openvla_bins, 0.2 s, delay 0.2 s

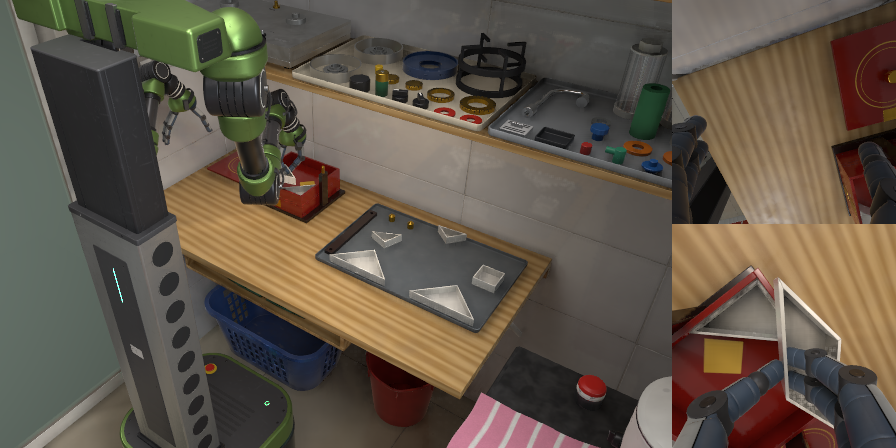R -155 -181 1995, -16 85 51, -90 9 -42, 0, tips 0 -7 144, 12 7 146, -12 6 147. L -490 -298 2020, 0 81 59, 86 -31 41, 126, tips 0 75 145, 12 -74 147, -12 -74 147. Base. Camera 1183, -1 -81 -59

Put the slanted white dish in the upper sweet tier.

120 126 139 128 106 113 0 128 128 128 128 128 128 128 128 128 128 128 128 128 128 128 255 128 128 128 128 128 128 128 128 128 128 128 128
